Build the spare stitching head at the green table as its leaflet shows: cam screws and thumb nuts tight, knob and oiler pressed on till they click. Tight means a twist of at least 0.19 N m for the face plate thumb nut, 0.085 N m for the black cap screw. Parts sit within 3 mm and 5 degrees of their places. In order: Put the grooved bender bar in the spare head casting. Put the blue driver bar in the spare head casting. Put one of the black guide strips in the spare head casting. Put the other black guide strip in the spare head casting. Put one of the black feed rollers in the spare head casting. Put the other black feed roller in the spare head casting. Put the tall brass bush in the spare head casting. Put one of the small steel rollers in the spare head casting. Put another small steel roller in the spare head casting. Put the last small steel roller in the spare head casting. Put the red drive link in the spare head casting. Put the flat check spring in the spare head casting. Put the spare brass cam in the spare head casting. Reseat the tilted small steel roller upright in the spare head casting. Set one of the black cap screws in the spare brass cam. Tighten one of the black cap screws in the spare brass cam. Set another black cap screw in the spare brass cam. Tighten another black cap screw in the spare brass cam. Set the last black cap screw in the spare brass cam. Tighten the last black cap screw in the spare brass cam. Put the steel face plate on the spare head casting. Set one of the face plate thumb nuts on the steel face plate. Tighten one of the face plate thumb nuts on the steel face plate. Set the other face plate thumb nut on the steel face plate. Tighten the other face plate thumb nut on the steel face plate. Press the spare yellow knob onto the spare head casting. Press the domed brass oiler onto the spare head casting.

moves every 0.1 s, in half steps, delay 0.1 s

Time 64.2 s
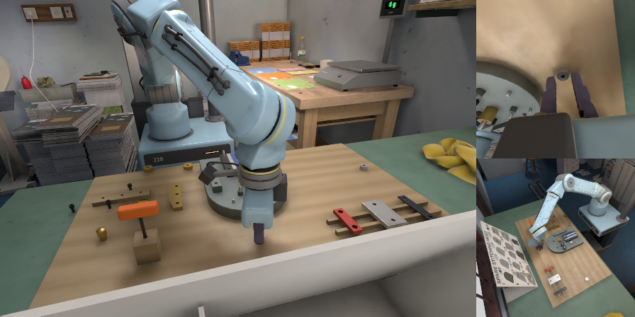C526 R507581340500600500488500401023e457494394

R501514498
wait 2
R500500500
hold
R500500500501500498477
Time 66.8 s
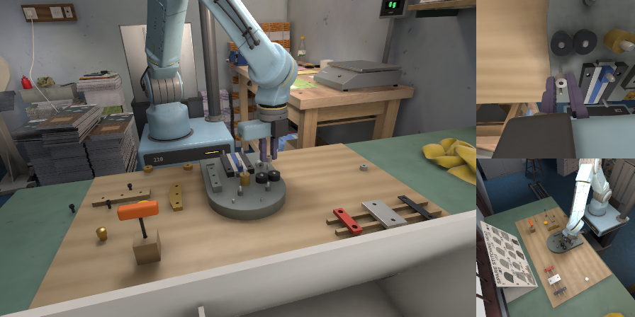C526 R518572391500600500408500461016e467465423

R500500500500500500500
R500500500
hold
R498504499
R499510497498500499500
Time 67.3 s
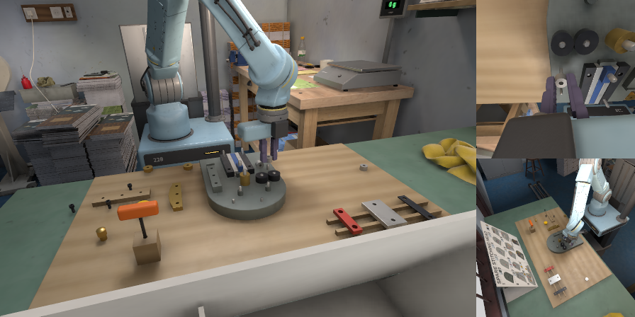C526 R518572391500600500408500461016e468465423

R499512497
R498512499
R498516499
R500520500
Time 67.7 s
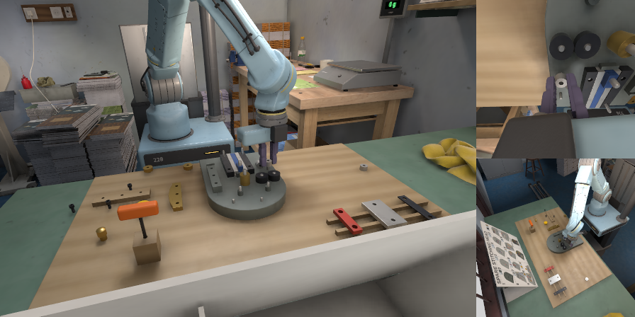C526 R518575391500600499408500461016e468466422

R500516500
hold
hold
hold
R500500500500500500510
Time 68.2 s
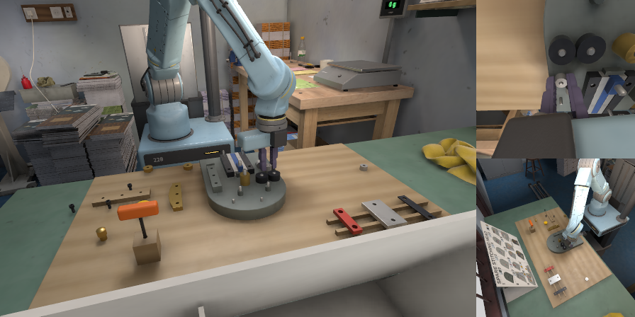C526 R518577391500600499408500461016e469468421

R500500500500500500507
hold
hold
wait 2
R500492500
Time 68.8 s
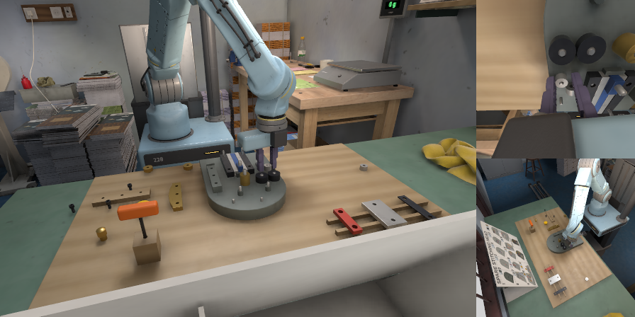C526 R518577391500600499408500461023e469468421

R504480500
R511466501
R523462503
R555474507
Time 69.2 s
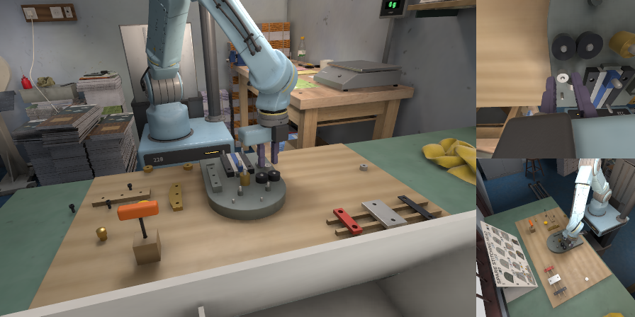C526 R519573391500600499408500461023e469466423

R587490510
R604504512
R606510513
R609512514
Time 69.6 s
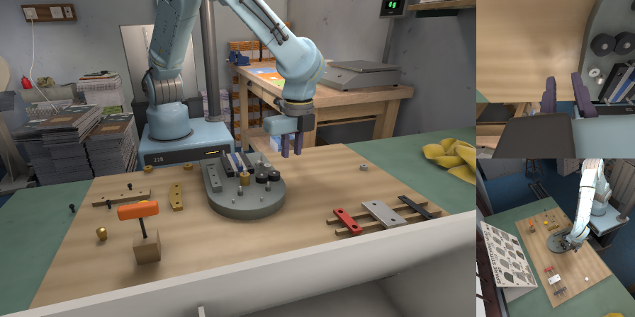C526 R535570393500600499408500461023e478470424

R612512513
R612512513
R607514513e572568500
R603516513502500501500e570572504
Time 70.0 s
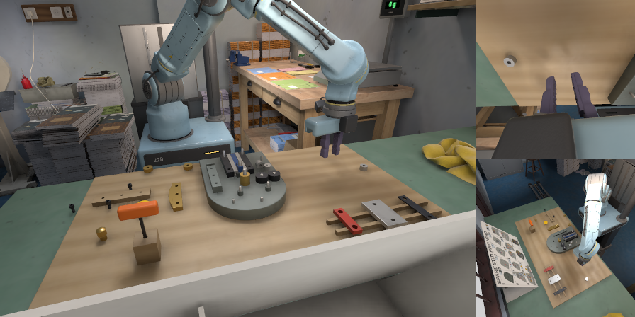C526 R559572396500600499408499461023e494481424

R591516510e564570510
R564516507
R530514504
R509508500
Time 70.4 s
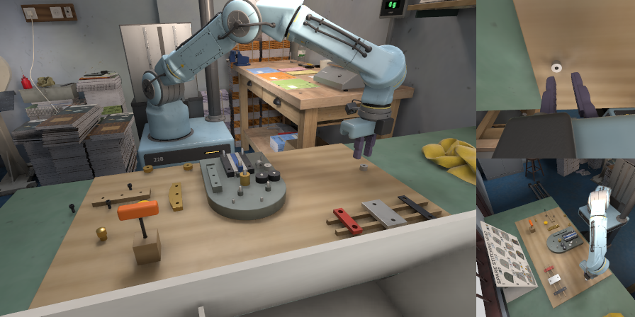C526 R578576398499600500408499461023e508496426

hold
hold
hold
R500510500501500498500
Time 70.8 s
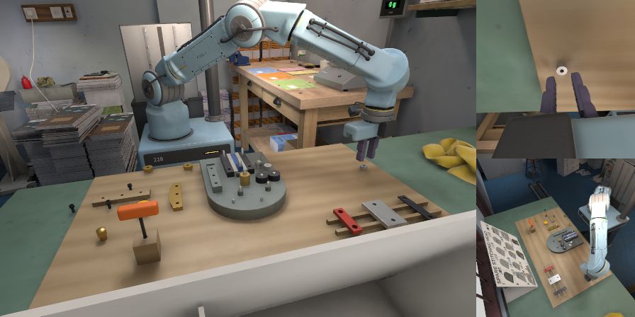C526 R580577398499600500408499461023e509497426

R500522500
R500528500
R500524500
R501518498
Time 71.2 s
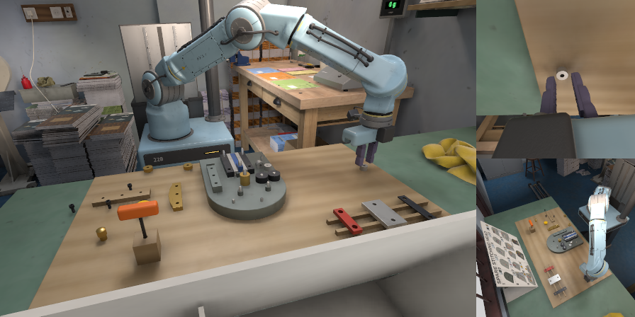C526 R580581398500600500408500461023e509499425

R498512499
hold
R500502500
hold
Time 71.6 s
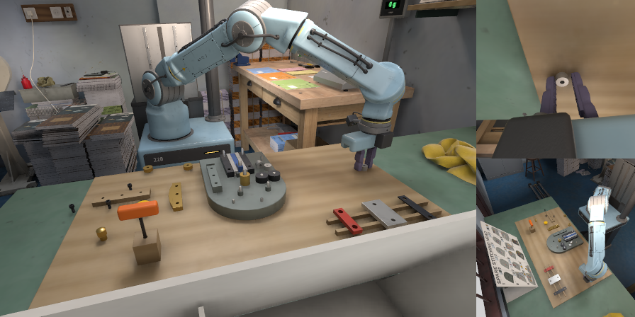C526 R579583398500600500408500461023e509500424

hold
R500498500500500500477
hold
R500500500
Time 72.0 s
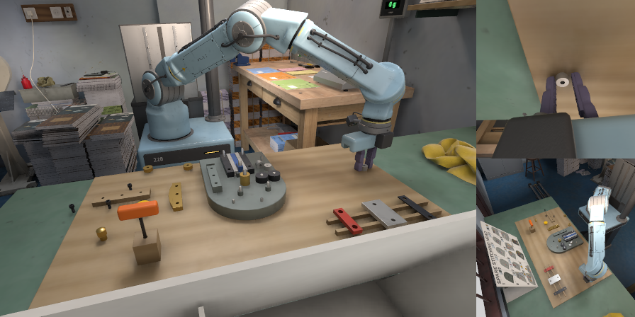C526 R579583398500600500408500461021e509500424

hold
R500498500
R496490500
R486482502
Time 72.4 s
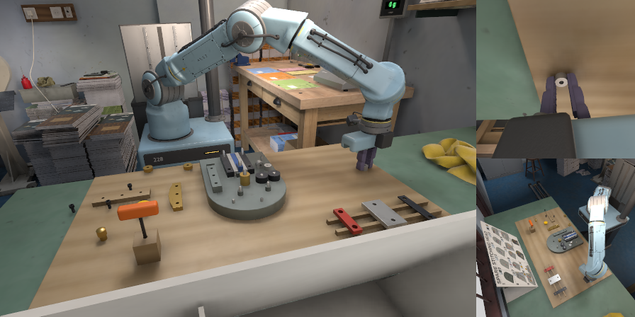C526 R579583398500600500408500461016e509500425

R453474504500504500500
R421470505500508500500
R394472507500508500500
R382476508500508500500
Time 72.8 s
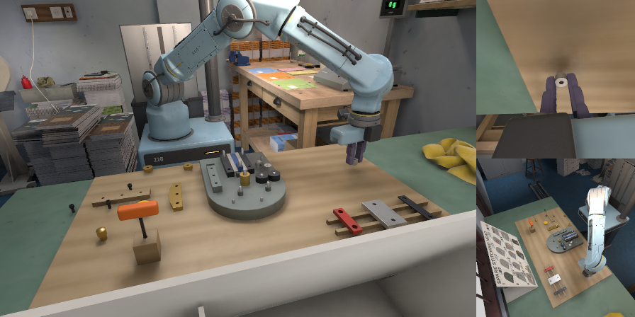C526 R570578399500600500407500464016e502490424

R377478508499510502500
R377478510501510503500
R378480511501510503500e419438511
R379480509500510500500e419442515
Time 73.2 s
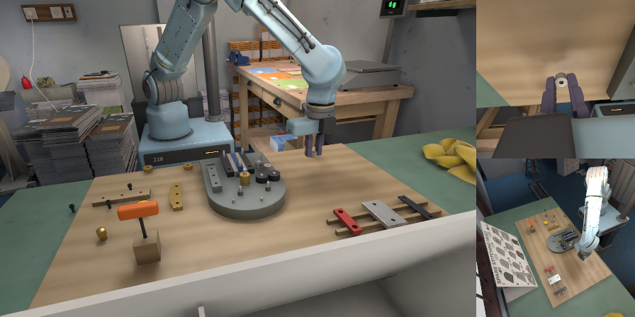C526 R544574401500600500404500470016e485472426

R386484508500508500500
R400490508501508503500
R434502503
R469510500
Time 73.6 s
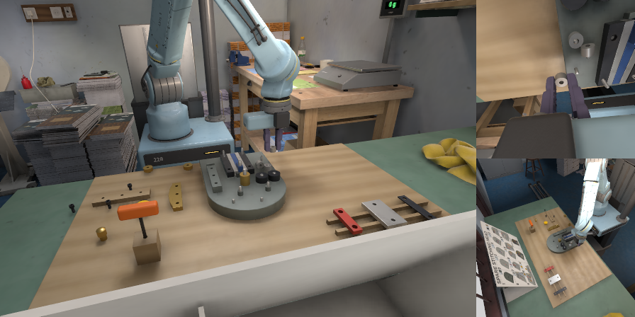C526 R519570403500600500403500477016e470461430

R491508500500500500500
hold
R500500500
hold
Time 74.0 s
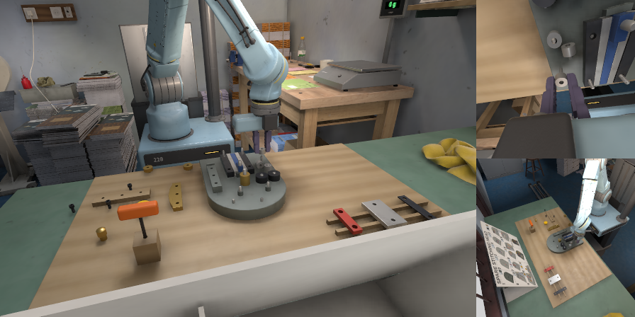C526 R515572403500600500403500478016e468460430

hold
R498506499
R498510499
R498512499
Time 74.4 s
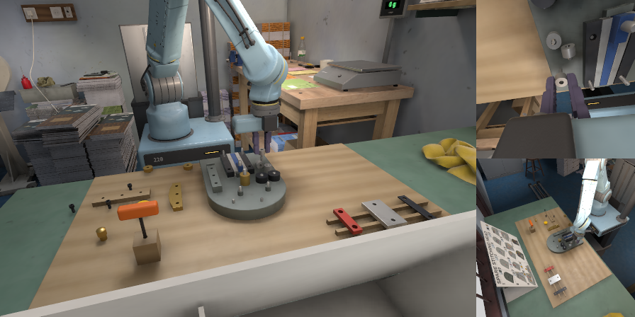C526 R515573403500600500403500478016e468461430

R500512500
R500516500
R498520499
R501514498
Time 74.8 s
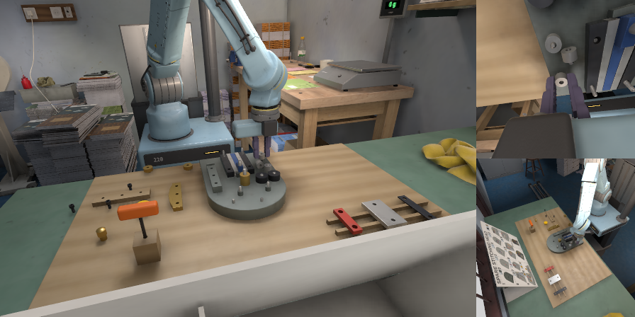C526 R515576403500600500403500478016e469462429

R501508498
hold
hold
R499502497500500500510
R499502497500500500506
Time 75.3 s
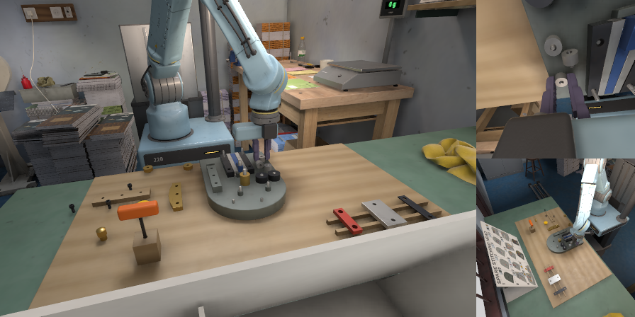C526 R515577403499600500403499478016e470463428

R500502500
hold
hold
hold
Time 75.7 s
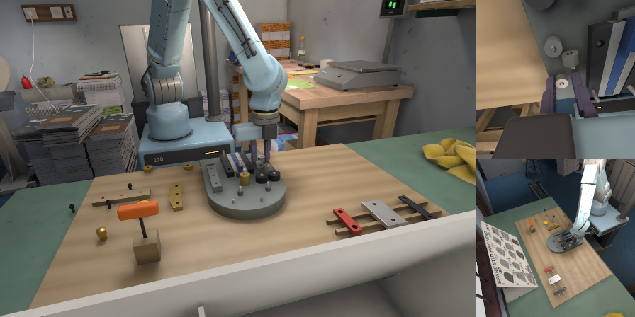C526 R515577403500600500402499478023e470463428

R500490500
R504480497
R512472481
R523470462
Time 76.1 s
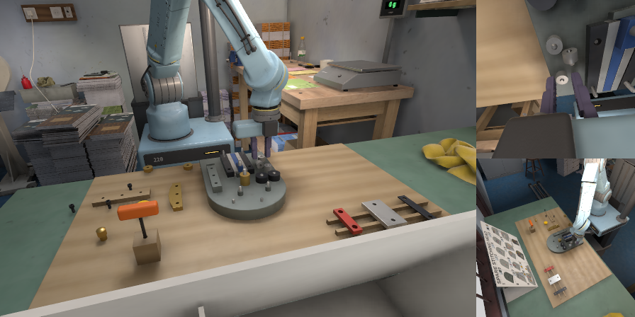C526 R516574402499600500403499478023e470462429

R538480436
R551492416
R557500403
R558500402
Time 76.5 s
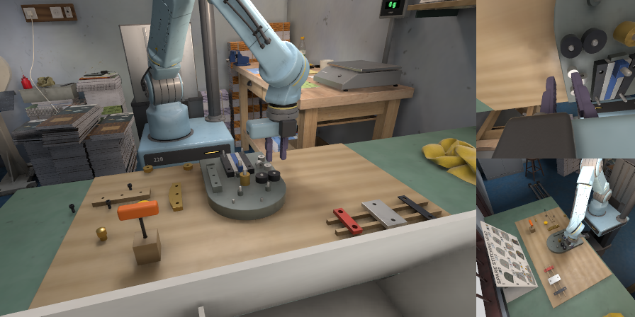C526 R525571387499600500402499478023e472467423

R559504404
R557508403
R555508409
R551508416
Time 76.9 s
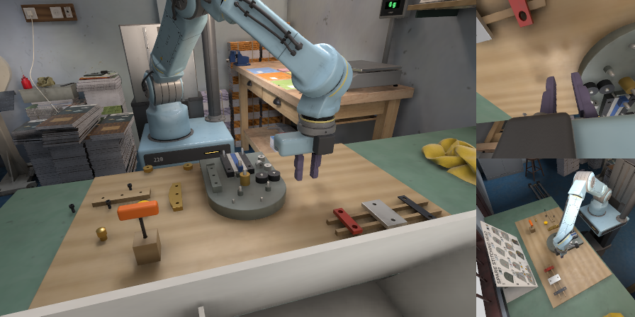C526 R537572366499600500402499478023e480481413

R547508425
R539510435
R535510444
R526510457
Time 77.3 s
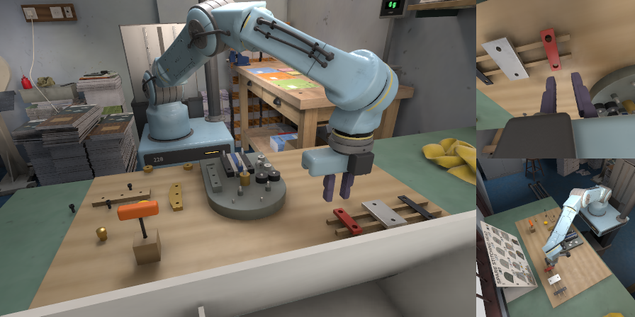C526 R547573350499600500402499478023e489500406

R515512474
R506508487
hold
hold
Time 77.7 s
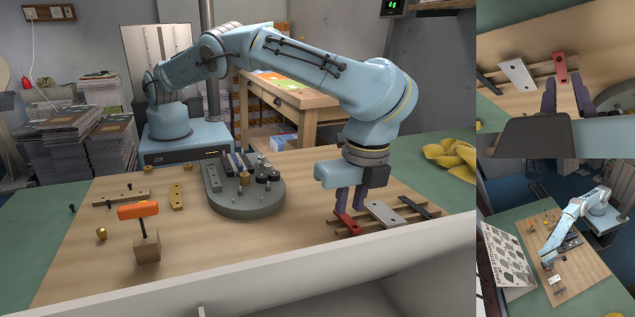C526 R550575345499600500402499478023e494511403

R500512500
R500524500
R500530500
R500526500
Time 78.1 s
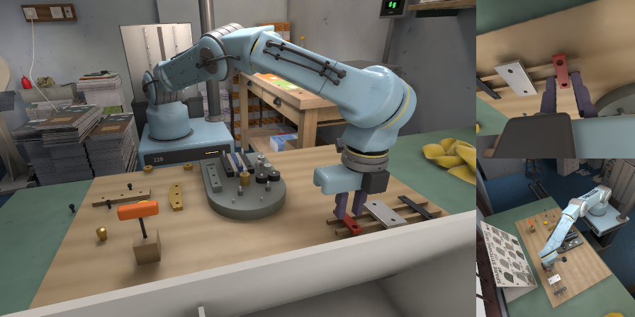C526 R550578345499600500402499478023e494512403

R498520499
R498514499
hold
hold
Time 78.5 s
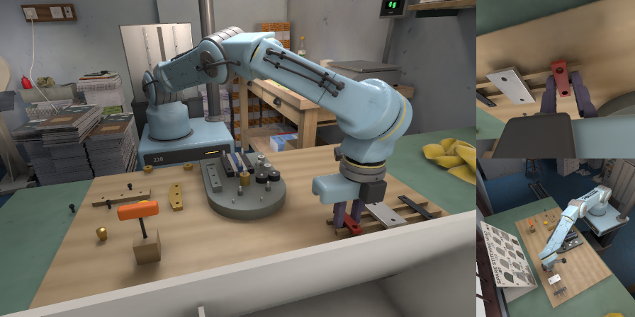C526 R550582345500600500402500478023e494514402

hold
R500500500500500500477
hold
hold
hold
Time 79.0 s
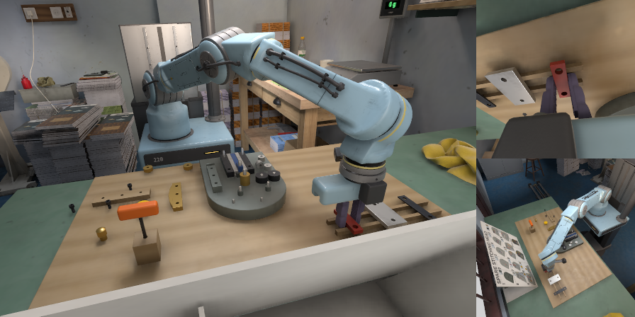C526 R550583345500600500402500478017e494514402

R500498500
R497490501
R492480507
R474472521e466440501
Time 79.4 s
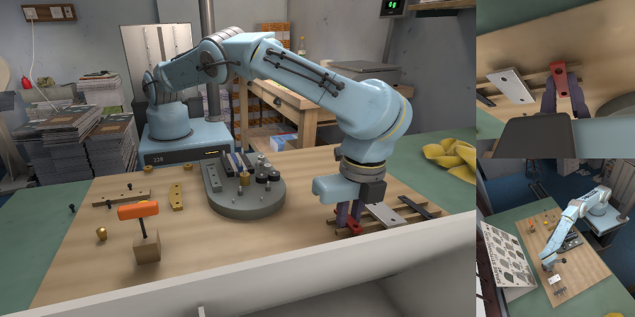C526 R549582345499600500402499478017e494513402

R456470534e450414506
R440468544
R434470552
R425470556
